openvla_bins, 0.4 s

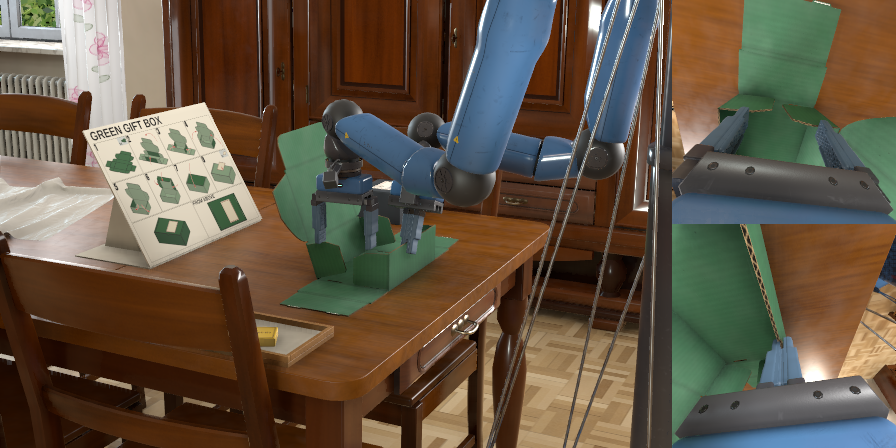R 138 44 2029, -16 99 -5, 89 13 -44, 2. L 17 28 1984, 2 97 25, -89 -10 44, 94. Base. Camera 636, 0 -97 -26

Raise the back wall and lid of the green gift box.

128 128 128 128 128 128 0 144 137 123 129 127 132 254 128 128 128
